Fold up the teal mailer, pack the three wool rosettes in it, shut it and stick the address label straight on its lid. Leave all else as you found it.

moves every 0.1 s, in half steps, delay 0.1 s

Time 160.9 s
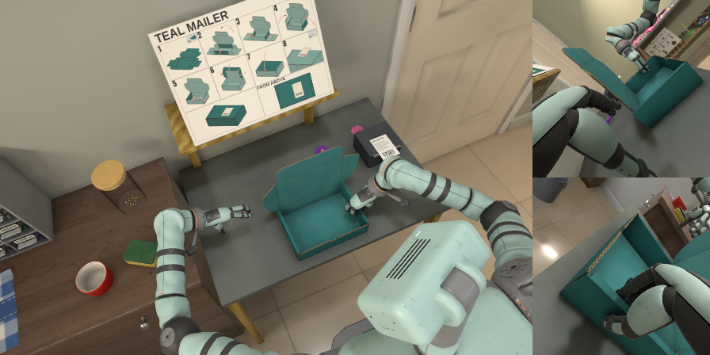C557 R538768384498599510404501471015t513523605i519550606m503552606e625740358 L447749370534593516415538463081t513511603i518411604m503410606e425719286

Rt500485500i499518500m500516500
Rt500483500i499518500m500517500
Rt500482500i499518500m500519500
Rt500483499i500518499m500519499
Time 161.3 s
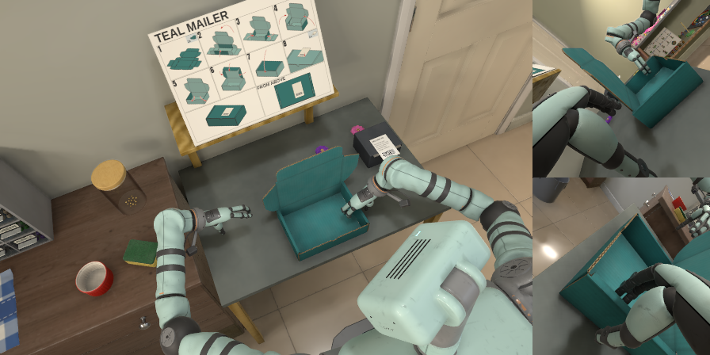C557 R538768384498599510404501471057t512504605i518573606m503573606e625740358 L447749370534593516415538463081t513511603i518411604m503410606e425719286

Rt500487499i500511500m500515500
Ri500506500
Ri500503500m500504500
hold
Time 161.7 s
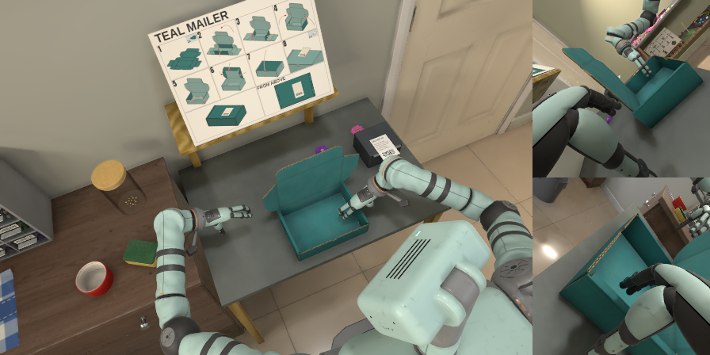C557 R538768384498599510404501471081t512491604i518586605m503588606e625740358 L447749370534593516415538463081t513511603i518411604m503410606e425719286

hold
hold
R501488499
R501472499
R501458499
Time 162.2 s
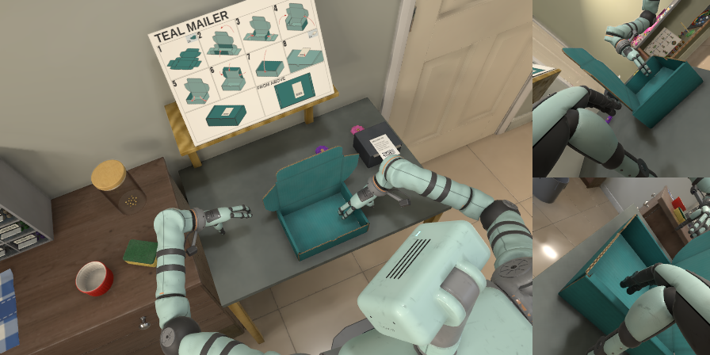C557 R538765384498599510404501471081t512491604i518587605m503588606e625738359 L447749370534593516415538463081t513511603i518411604m503410606e425719286

R501448499e497480516
R489454498
R469468499496498499500
R448484499493494499500
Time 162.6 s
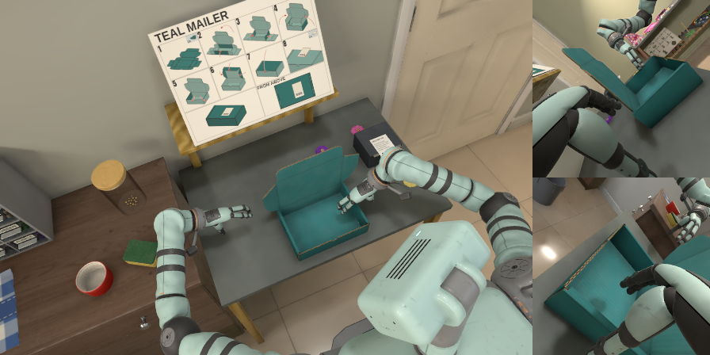C557 R535756384498600509405501470081t512491604i518587605m503588606e621734363 L447749370534593516415538463081t513511603i518411604m503410606e425719286

R432494498490492499500
R426504496490492499500 L503498500
R430518494492494500500 L507500504500502497500e511512515
R447530496493496502500 L513502509501504496500e517518523
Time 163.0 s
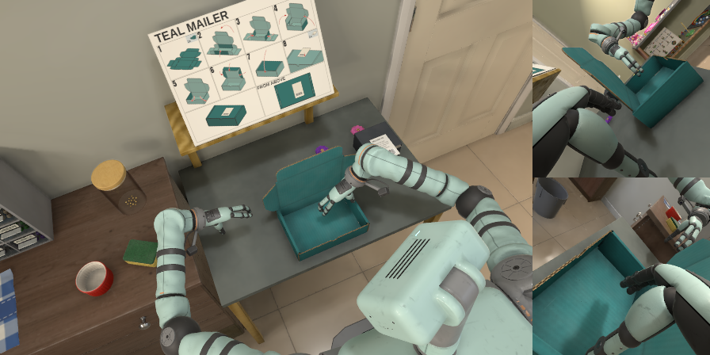C557 R519758383499600501406499465081t512491604i518587605m503588606e605733367 L447749371535592515415538463081t513511603i518411604m503410606e426720287

R470538503 L518504513503504494500e520518526
R486544506 L521504516e521514527
R492550506 L524502516503502497500e518510524
R496548504 L525498517
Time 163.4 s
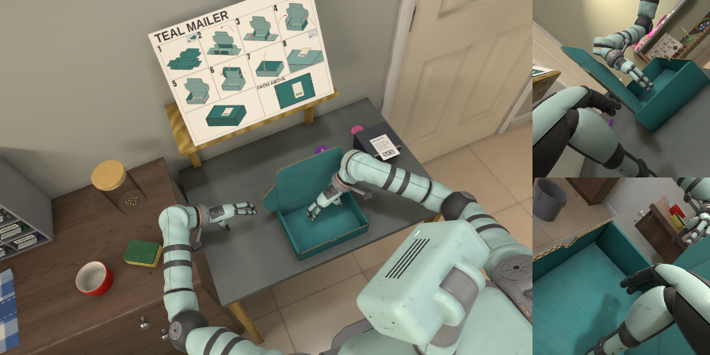C557 R514769384498600499407498464081t512491604i518587605m503588606e599737364 L451751375539591516416542466081t513511603i518411604m503410606e429723291

R500542503 L528498520500500500500
R502534504 L529496518
R501524501 L525496514
R501514499 L520498499501498499500
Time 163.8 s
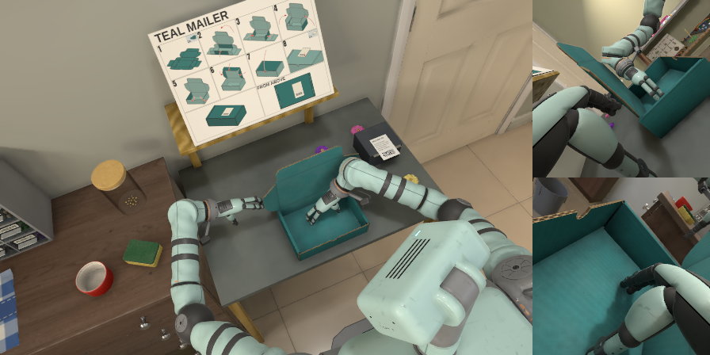C557 R513776385498600499407497464081t512491604i518587605m503588605e598740361 L457751379539591516416542466081t513511603i518411604m503410606e432724295

L520500480500494497500
L520502472501490496500
Rt501501501m501500501 L519504469504488496500i501499500
Rt501502501 L524506470503486497500
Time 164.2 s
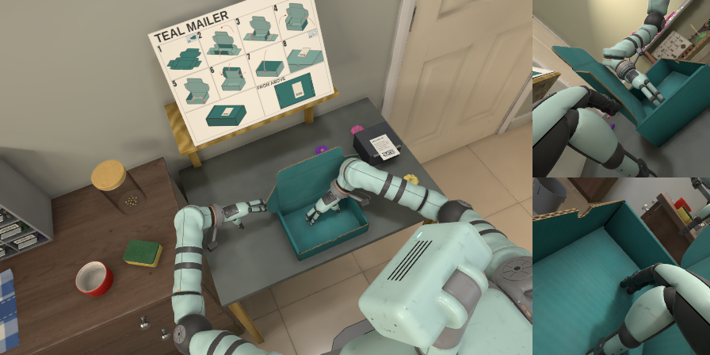C557 R513776385497600499407497464081t512490603i518587605m504587605e598741361 L461752374540590520420545461081t513511603i516411604m503410606e429728286

L527504473501482496500
L533504475501480496500i503499500
Rt501503501 L538502478501478499500
L543500485500478500500i504499500
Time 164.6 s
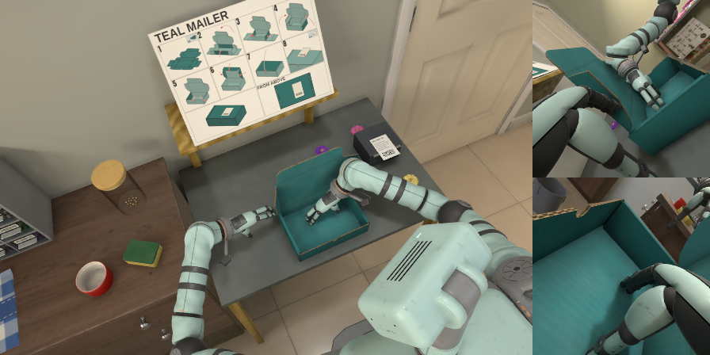C557 R513776385497600499407497464081t512490603i518587605m504587605e598741361 L468753368538589527428547448081t513511603i517411604m503410606e427732275

Rm499501501 L542498489500478500500
Rt501503501 L529496494501486499500
L513496498
Rt501503501 L506496500500500500500i499499500
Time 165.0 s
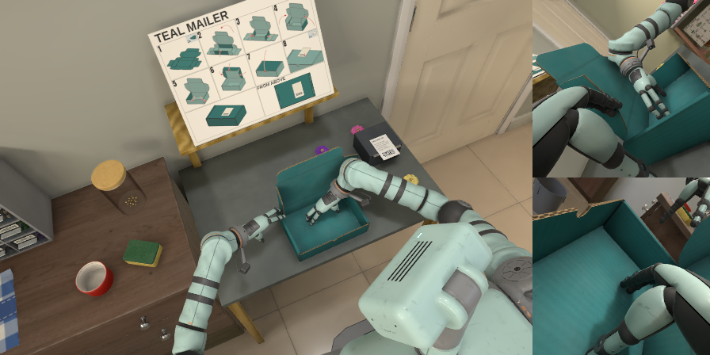C557 R513776385497600500407497464081t512490604i518587605m504588605e598741361 L473753367535588532434547441081t513511603i520411604m502412606e426732271

Li498500500m502498499
Rm498501502 L501498501m502497499
Rt501504501 L504496504500498500500
L516492512500486500500i498500500
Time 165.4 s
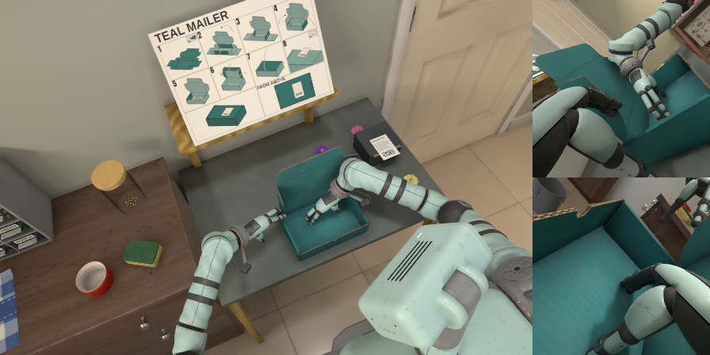C557 R513776385497600500407497464081t513491604i518587605m504588605e598741361 L474753367535588532435547440081t513511603i519411604m503412606e426732271

L528488522499474501500m502496499
L537488533499464501500m502496499
L542492543500456500500
Rm499500500 L538496553503452500500m501496499
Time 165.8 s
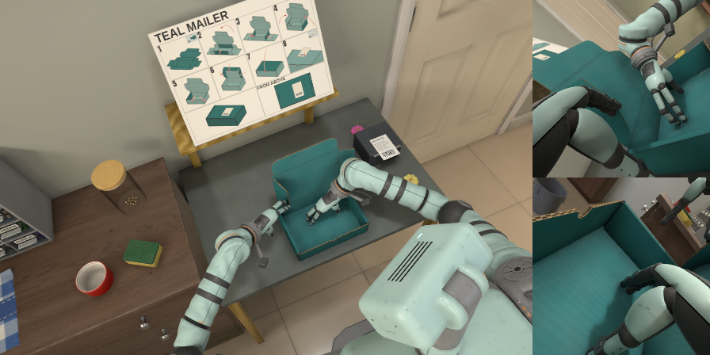C557 R513776385496600499407497464081t512491604i518587605m503588606e598741361 L481751374525589539453546425081t513511603i518411604m504412605e427731275

Rt502503501 L530498556503454500500m501495499
L517500542500466500500i501500500
L507500522500482500500
Rm501500501 L502500510501492501500m499495499
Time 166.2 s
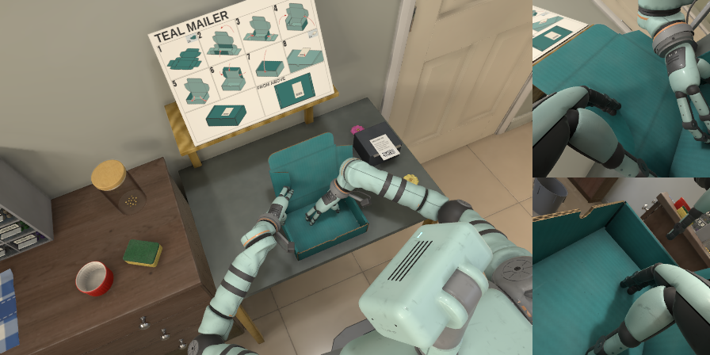C557 R513776385497600500407497464081t513492604i518587605m502588605e598740361 L485751383515588545473547416081t513511603i518411604m505412605e436742282

L500500503m498494499
Rm502499501 L500500497499502501500
L498498485499512501500m498494499
Rt502503500m503499501 L490498457499530501500m498495499
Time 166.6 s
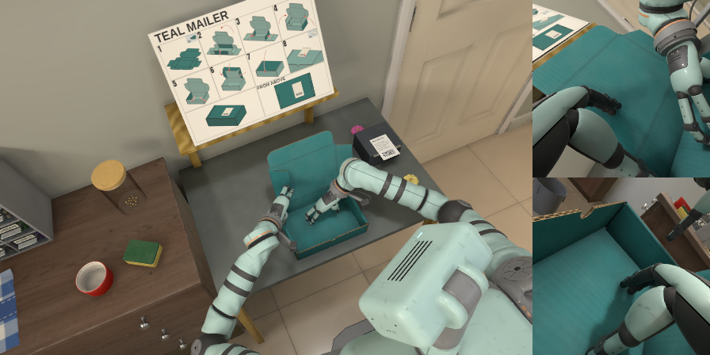C557 R513776385497600500407497464081t513492604i518587605m502589605e598740361 L485751382515588545471547417081t513511603i518411604m504409605e435741281

L481498437499544501500
L462500450497550500500m499499500e437406465
Rm503498501 L442500472497548500500
L434496484499544499500m500501501
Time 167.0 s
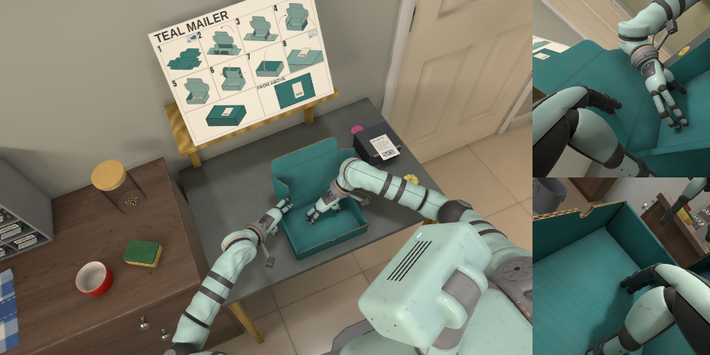C557 R513776385497600500407497464081t513492603i518587605m503589605e598741362 L477752371529589536444546431081t513511603i518411604m503406604e423724274

Rt501504500 L443494486501538499500m500503501
Rm502497501 L465496479503522497500m501504501
L485498478501508499500
Rm502496501 L495498488
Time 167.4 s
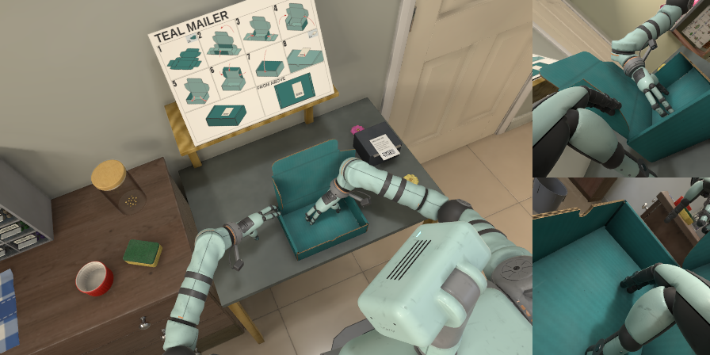C557 R513776385498600500407498464081t514492603i518587605m503590605e598741362 L469751367536588531433547443081t513511603i518411604m503410605e423726271

Rm502495501
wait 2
Rt500504501m502494502
L501496499
hold
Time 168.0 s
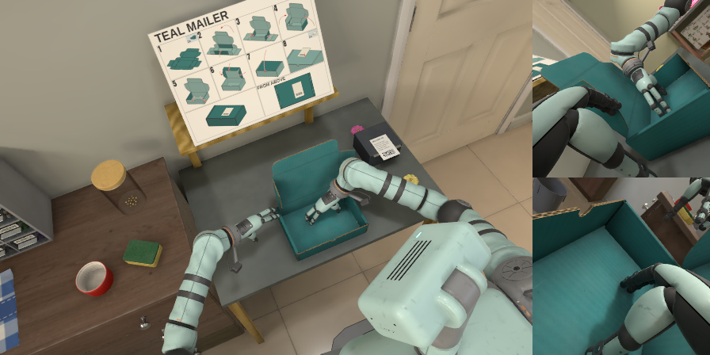C557 R513776385497600500407498464081t514491603i518587605m504589605e598741362 L469751367536588531433547443081t513511603i518411604m504410605e423725270

Rm501493502
Rt499505501
Rm501493501
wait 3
Rm502492502
Rt499505501
hold
hold
Rm501491502
Rm501491501
Rt498505501
hold
hold
Rm502491502
R506512500
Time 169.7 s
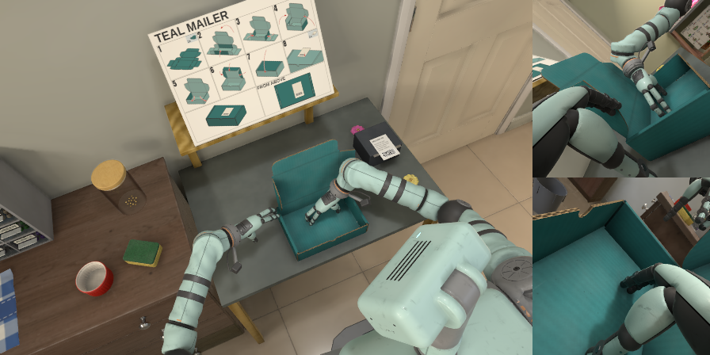C557 R513776385497600500407497465081t513491603i518587605m503589605e598741361 L469751367536588531433547443081t513511603i518411604m504410605e423725270

Rm502490502
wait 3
R507486495m502489502 L509498475
R509458492t498504500i500502499m502492502 L517498451
R508422488t500498500m500501500 L522496445499502501500
R510406485t501495500m498508499 L527496452497504503500
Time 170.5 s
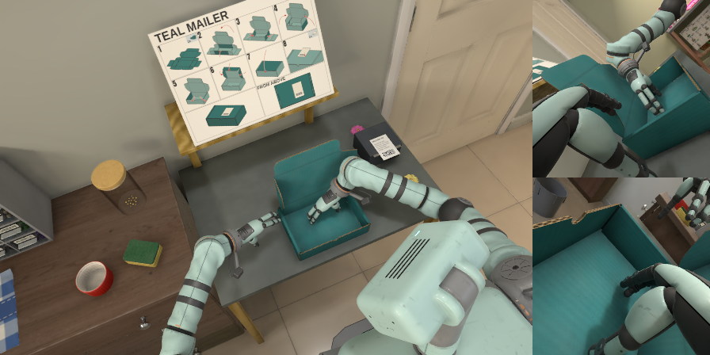C557 R514770384498600499407498464076t512495603i518588605m505580607e600737364 L471751360535588531432547443081t513511603i518411604m504410605e421723263

R515426486m498508499e508472515 L544496475492510512500
R521456492m499506499 L562498499486516522500
R544476505497500503500t501499500 L580498518481520531500
R570488514496500507500 L594500527477524535500
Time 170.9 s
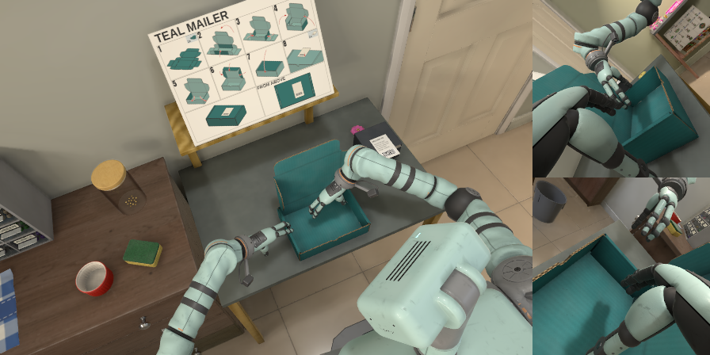C557 R517756382498600500407498464081t512490603i518589604m504589606e606733366 L481752356527594521423534447081t513511603i518411604m504410605e421718274

R596492521495500512500 L595502531478524534500
R611492526494500513500 L589508529482520529500
R614494529494500513500 L571518523488514522500
R612494530494500513500e576506469 L551532518495508512500
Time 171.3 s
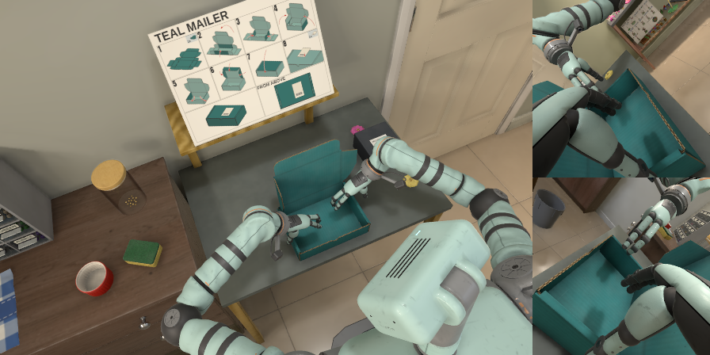C557 R539755388489599496407488465081t513489603i518589604m504590606e625734362 L500754363505600503410506457081t513511603i518411604m504410605e431714299

R599494527495500514500 L534554517
R581492527495502514500 L522570514500500500500
R550490531494502513500 L514564515
R522486541494500513500 L507550517
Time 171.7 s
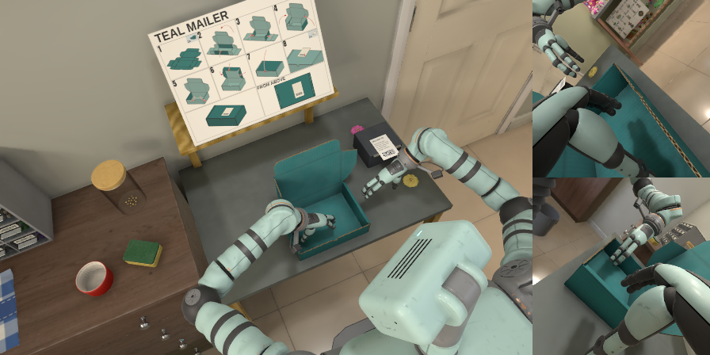C557 R558753394477597492409476466081t513489603i518589604m504590606e636734357 L507767366502600501409502460081t513511603i518411604m504410605e437723304

R498480568494500513500 L498530523
R481476590495502512500 L494516527
R478480582496502510500 L494514522
R481486561499500507500 L496516510
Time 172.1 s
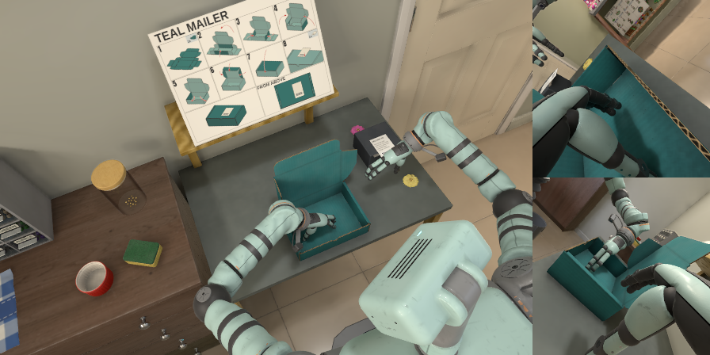C557 R557749411468594487412465468081t513489603i518589604m504590606e624729365 L507774372502600501409502460081t513511603i518411604m504410605e441726306

R487490529 L497518500
L500516497
L500516497
R500500500
